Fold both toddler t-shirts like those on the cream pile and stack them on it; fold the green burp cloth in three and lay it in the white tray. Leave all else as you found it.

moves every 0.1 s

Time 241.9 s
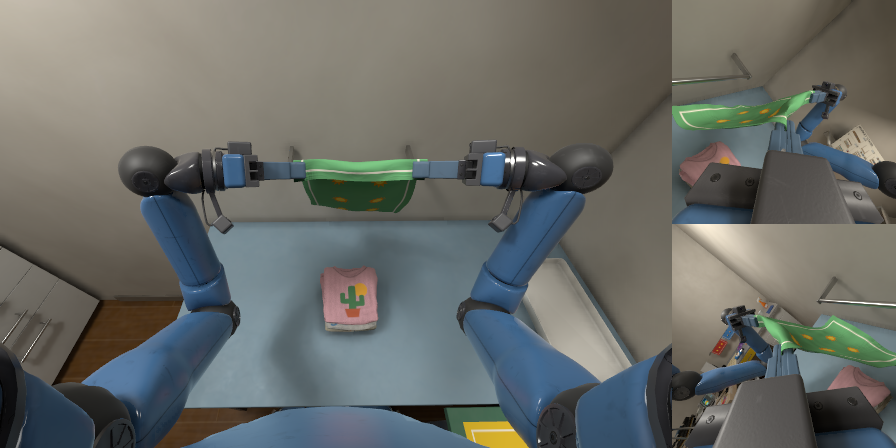C552 R534582345408524530539560570002e574640296 L485582346593523528536440428002e435642299 E500552

R500499499 L500499499500501500500
hold
hold
hold
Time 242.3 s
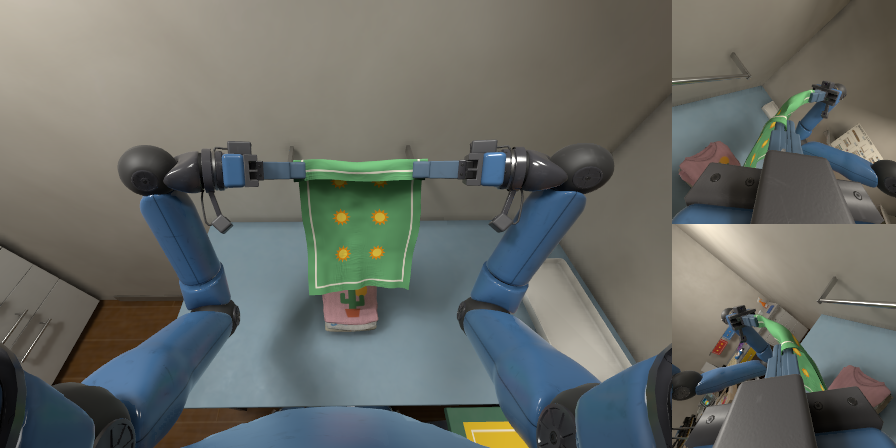C552 R534582345408524530538560570002e574640296 L485582345593523527536440428002e435642299 E500552

hold
hold
hold
hold
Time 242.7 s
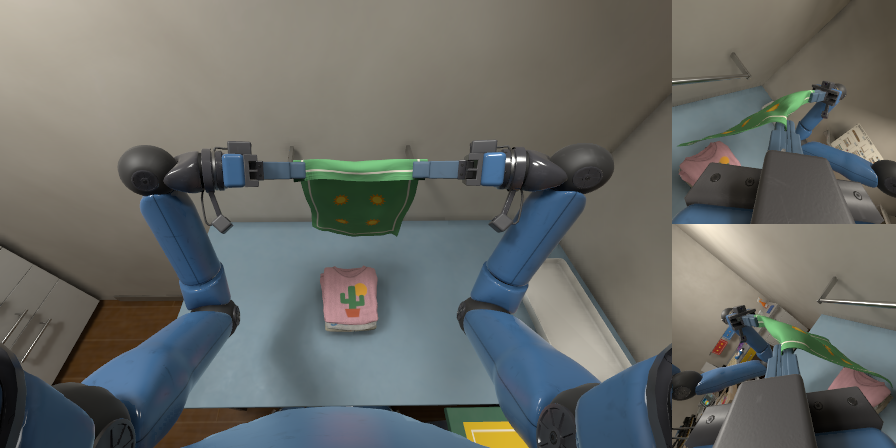C552 R534582345408524530538560570002e574640296 L485582346593523527536440428002e435642299 E500552

hold
hold
hold
hold
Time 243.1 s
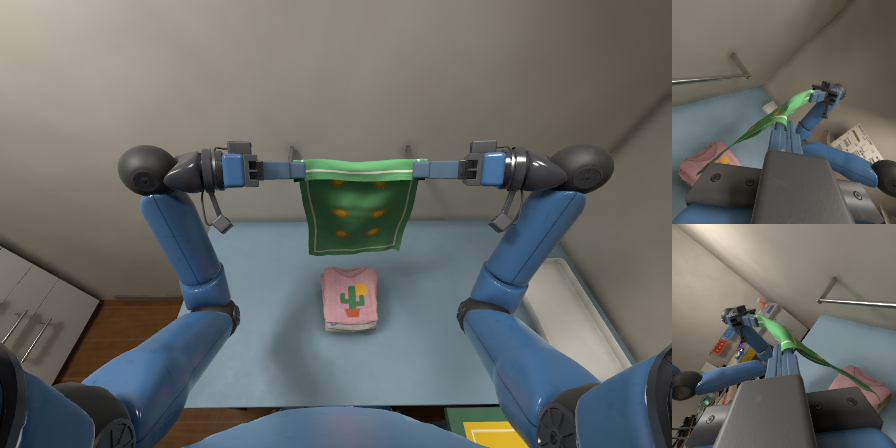C552 R534582345408524530538560570002e574640296 L485582346593523527536440428002e435642299 E500552

hold
hold
hold
hold
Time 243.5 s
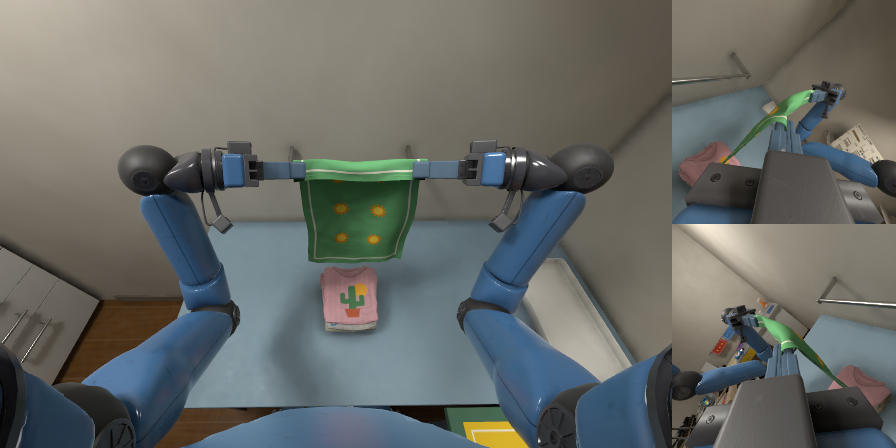C552 R534582345408524530538560570002e574640296 L485582346593523527536440428002e435642299 E500552

hold
hold
hold
hold
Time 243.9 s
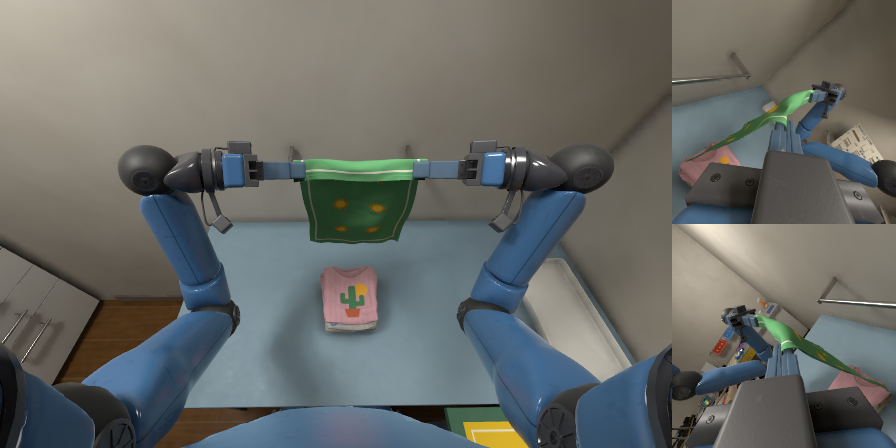C552 R534582345408524530538560570002e574640296 L485582346593523527536440428002e435642299 E500552

hold
hold
hold
hold
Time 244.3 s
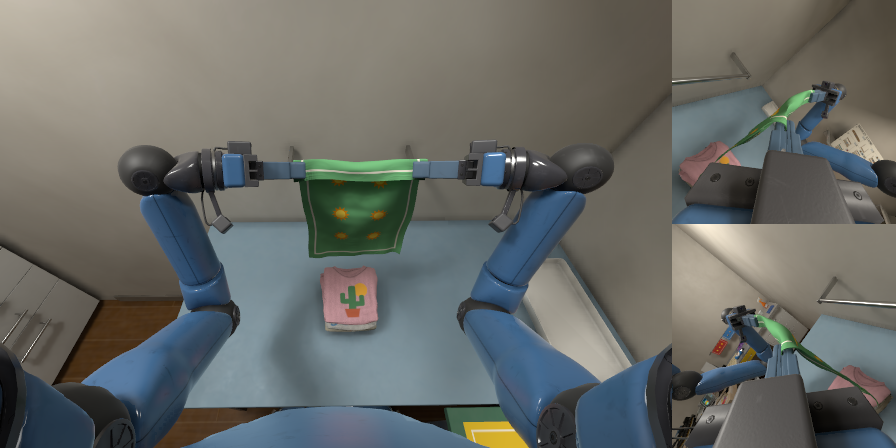C552 R534582345408524530538560570002e574640296 L485582346593523527536440428002e435642299 E500552

hold
B498505500
B496513500
L498499499 B493522500
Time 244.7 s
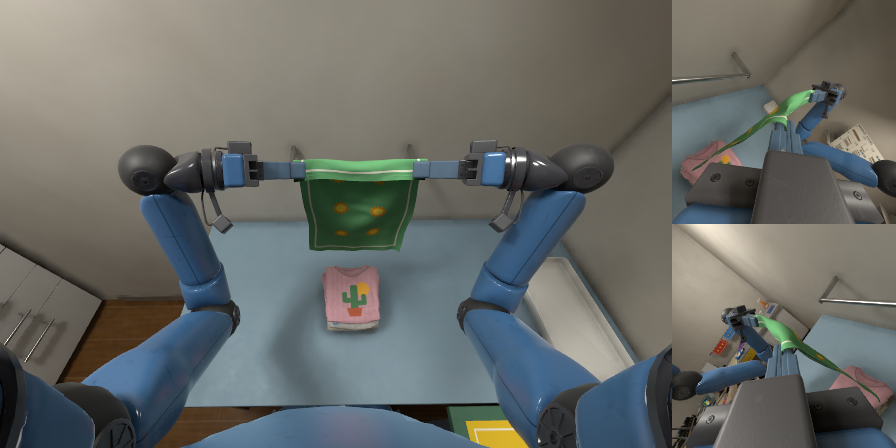C552 R534582345408524530538560570002e573640296 L484582345593524527536440428002e434642299 E500552

B490529500
B488536500
B486541500
B485545500
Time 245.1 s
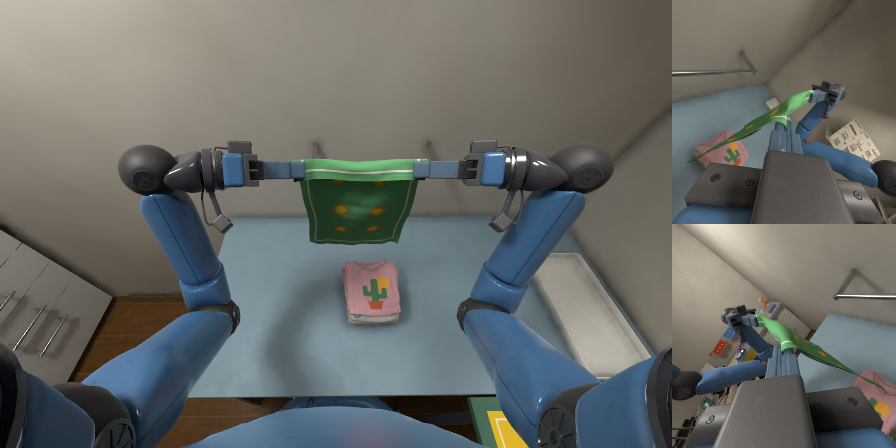C552 R534582345408524530538560570002e577640297 L485582346593523527536440428002e438642300 E500552

B484547500
B484549500
B484549500
B484548500
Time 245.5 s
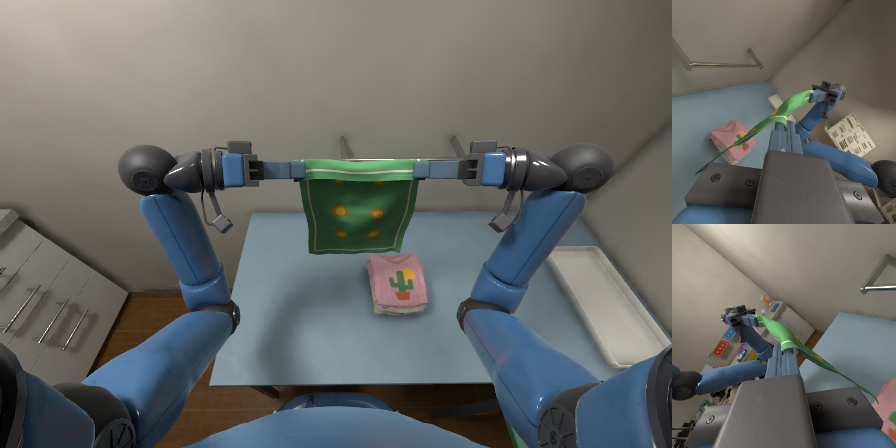C552 R534582345408524530538560570002e577640297 L485582346593523527536440428002e438642300 E500552

B485545501
B487541501
B488536500
B490530500
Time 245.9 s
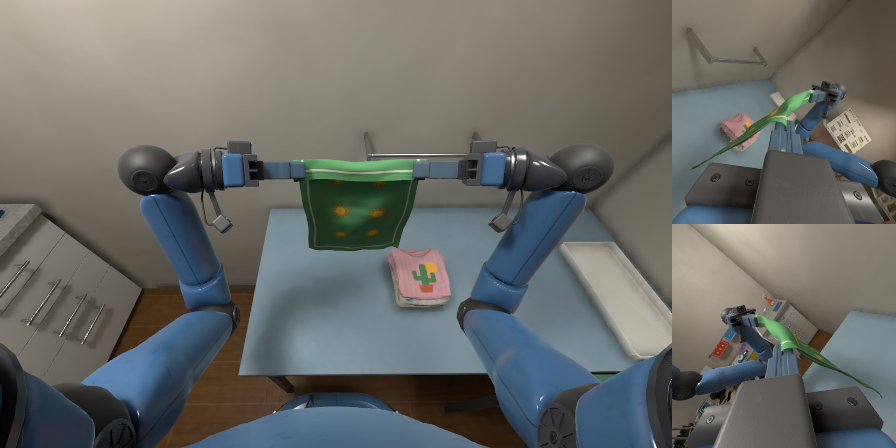C552 R534582345408524530539560570002e577640297 L485582346593523527536440428002e437642300 E500552

B492523500
B495515500
B498507500
hold
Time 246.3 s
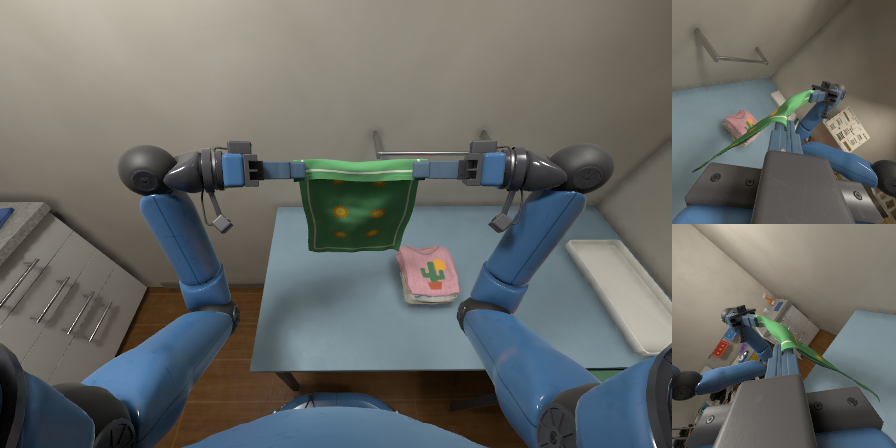C552 R534581345408524530539560570002e575640297 L485582346593523527536440428002e436642300 E500552

hold
hold
hold
hold
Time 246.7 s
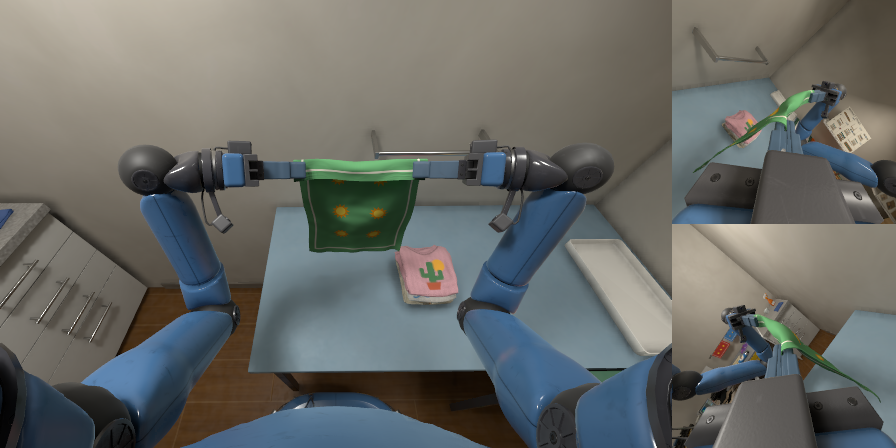C552 R534582345408524530538560570002e574640296 L485582346593524527536440428002e434642299 E500552

hold
hold
hold
hold
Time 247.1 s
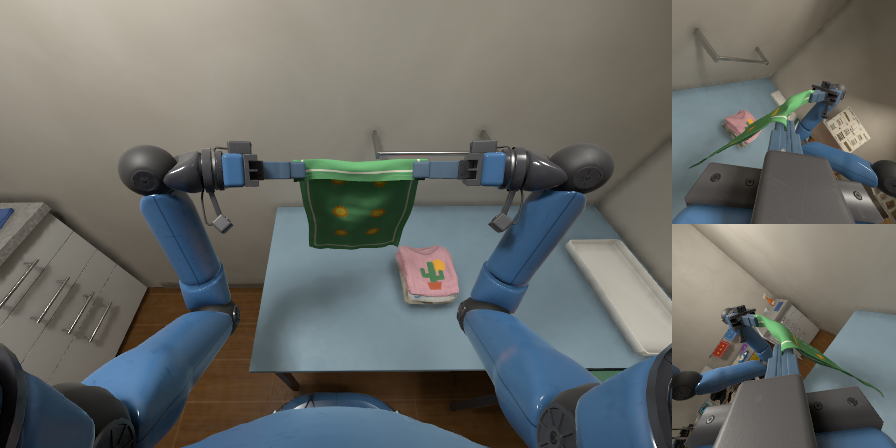C552 R534582345408524530538560570002e574640296 L485582346593523527536440428002e435642300 E500552

hold
hold
hold
hold
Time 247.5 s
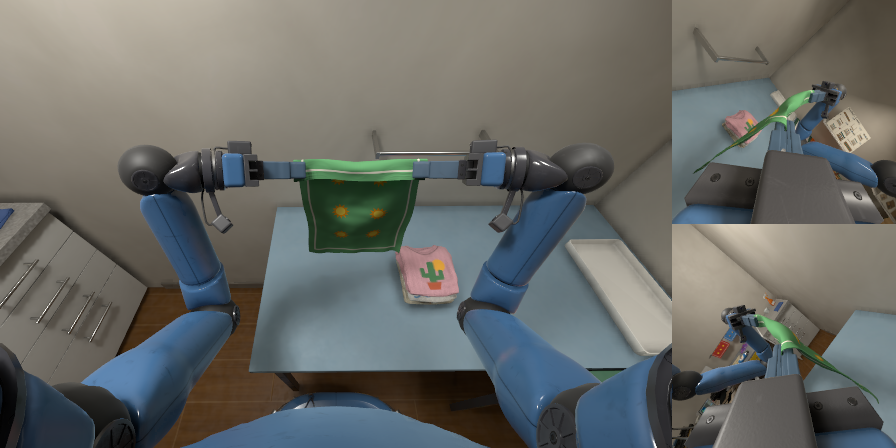C552 R534582345408524530538560570002e574640296 L485582346593523527536440428002e435642300 E500552

hold
hold
hold
hold
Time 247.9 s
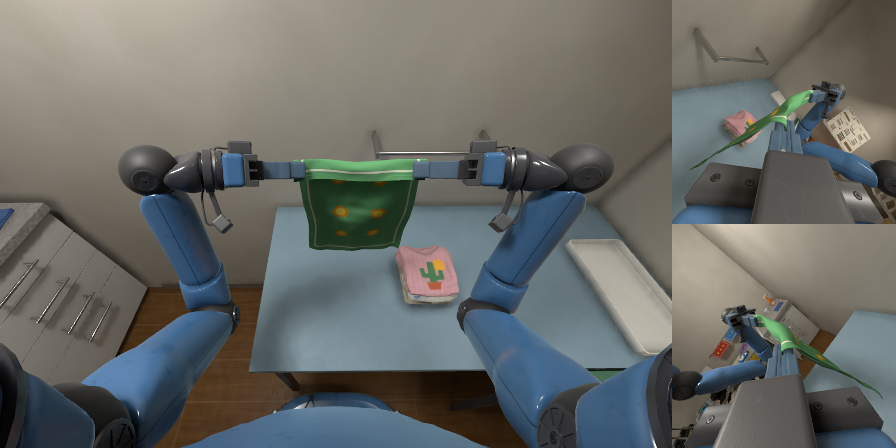C552 R534582345408524530538560570002e574640296 L485582346593523527536440428002e435642299 E500552

hold
hold
hold
hold
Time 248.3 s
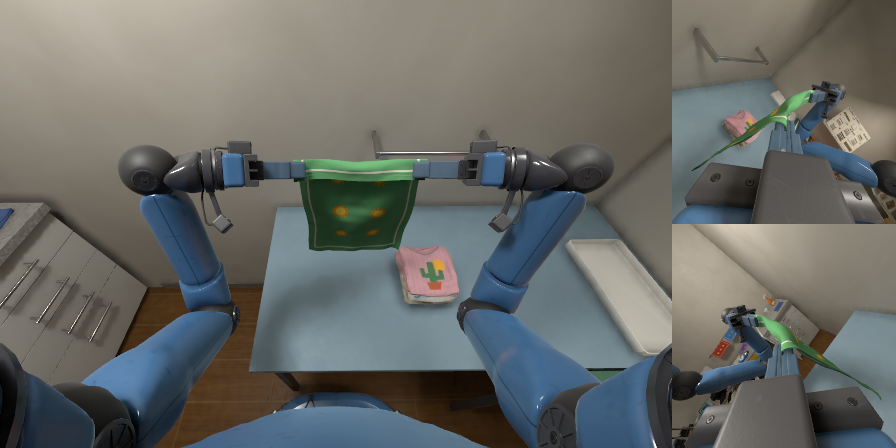C552 R534582345408524530538560570002e574640296 L485582346593523527536440428002e435642300 E500552

hold
hold
hold
R498503497 L498503497
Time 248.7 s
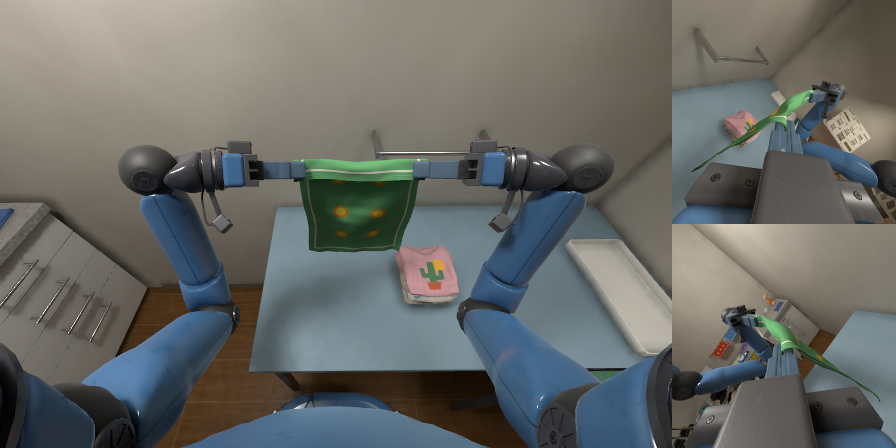C552 R534582345408524530538560570002e574640296 L485582345593523527536440428002e435642299 E500552

R496508494 L496508494
R493514490501499501500 L493514490501501499500
R491519486 L491519486
R489524482501499500500 L489525482501501500500
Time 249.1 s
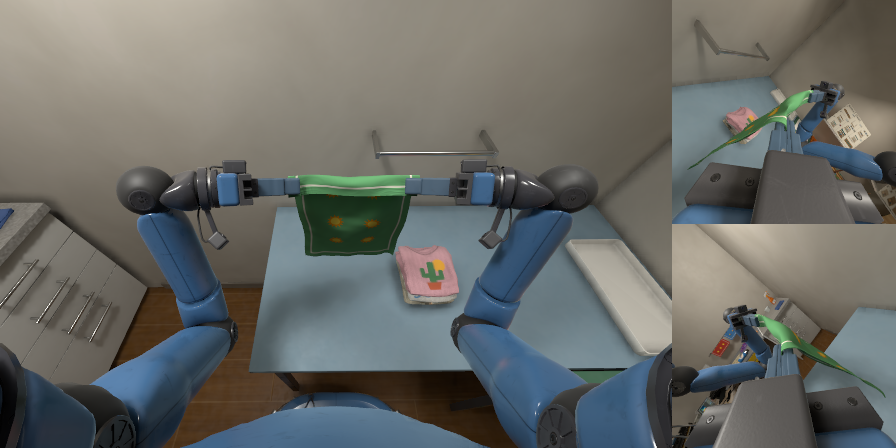C552 R530589340407523529537559571002e571645290 L481589341594522527535441427002e434646292 E500552

R487529480502499500500 L487529480501501500500
R487530478502499501500 L487530478501501499500
R488530477501499501500 L488531478501501499500
R489530477501499501500 L489531477502502500500
